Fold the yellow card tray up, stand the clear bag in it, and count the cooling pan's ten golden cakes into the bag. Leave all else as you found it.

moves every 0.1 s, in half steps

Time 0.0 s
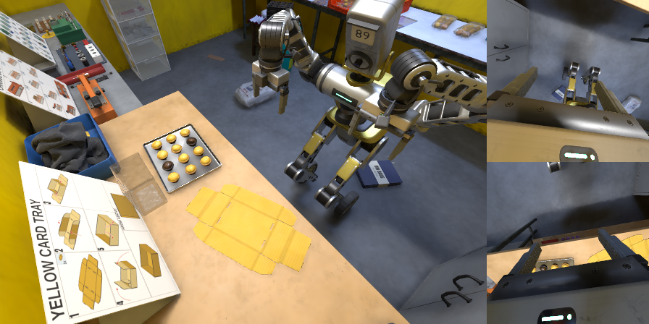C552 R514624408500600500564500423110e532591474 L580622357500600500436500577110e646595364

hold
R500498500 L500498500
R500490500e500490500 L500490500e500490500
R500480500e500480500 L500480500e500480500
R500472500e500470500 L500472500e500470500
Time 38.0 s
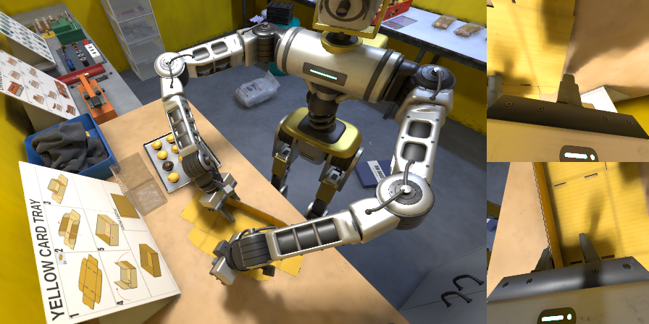C552 R487670331545586476454499411043e442592405 L473669294450586512454485413000e568600302

hold
L496512496
L496520496
L500518502
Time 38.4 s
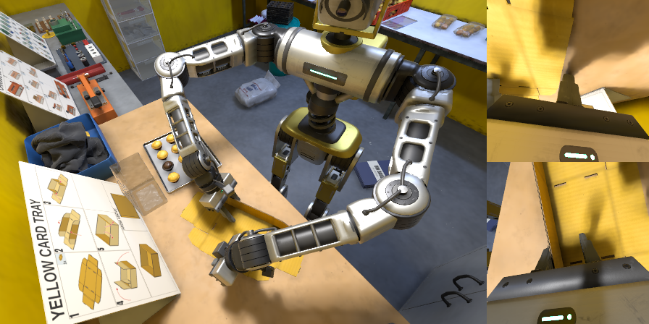C552 R487670331545586476454499411043e442592405 L473670294450586512454485412000e567601302

L504510506
L505508510502500498500
L503508510
L503506508
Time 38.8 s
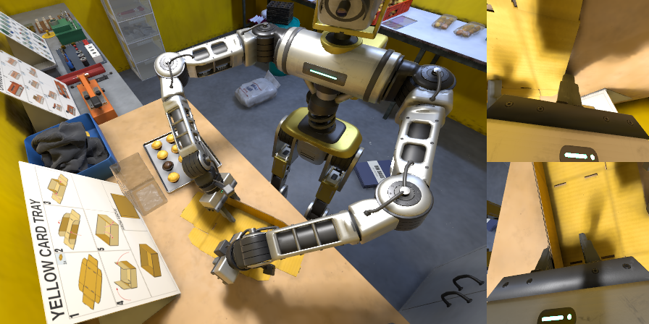C552 R487670331545586476454499411043e442592405 L474671295450586511455485412000e568601302

L503506508504500498500
L502502506
L502498506
L502492506
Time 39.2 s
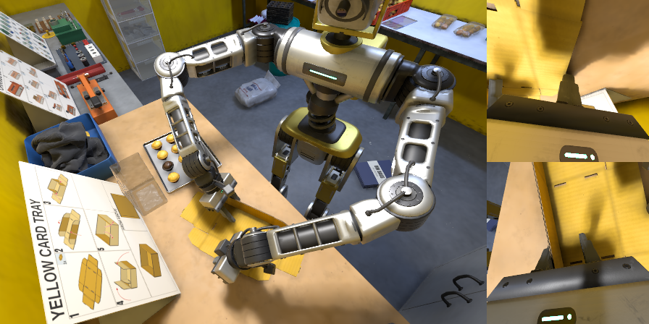C552 R487670331545586476454499411043e442592405 L474670295449585511455485412000e569600301

L501488508
L503484512504502496500
L505482514
L507480517506502496500
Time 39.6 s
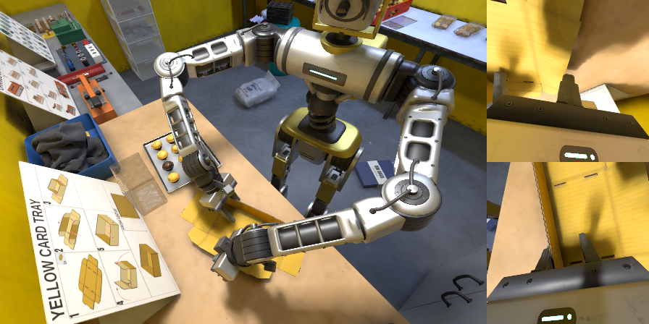C552 R487670331545586476454499411043e442592406 L474666296450586512455486412000e570598300

L509480521
L510482525506502496500
L512488529508502497500
L514494533508502495500
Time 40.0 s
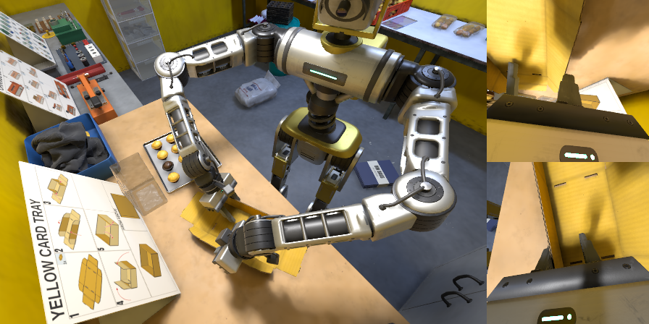C552 R487670331545586476454499411043e442592405 L476661299450586514455488412000e572594299

L516502537510502495500
L517512539510502495500e508492497
L519520541509502493500
L518518535508500495500
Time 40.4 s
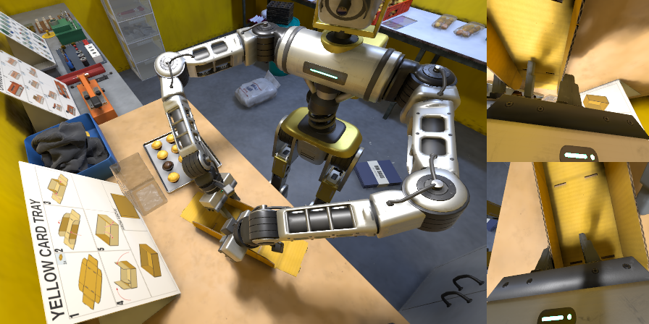C552 R487670331545586476454499411043e442592405 L480660307453586518454493411000e574591298

L516520533508500495500
L514526531508502495500
L512530527506502496500
L509532521504500496500
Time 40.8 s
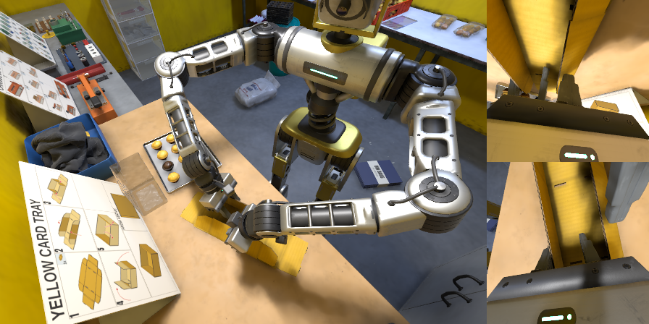C552 R487670331545586476454499411043e442592405 L483663313454586522454498411000e576592297

L507534515504500496500
L505536514
L505536512
L505536510
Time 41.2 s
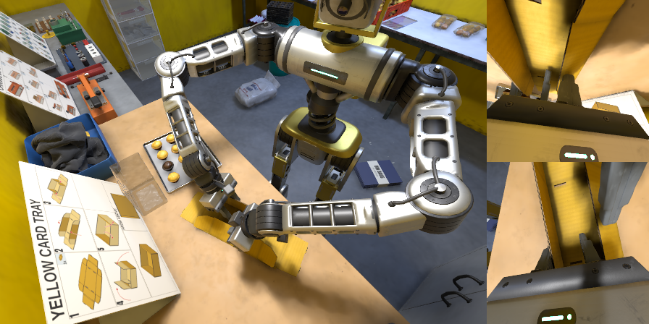C552 R487670331545586476454499411043e442592405 L484665314453586522455498411000e576593297

L503536510
L503536510
L503536508
R500528502
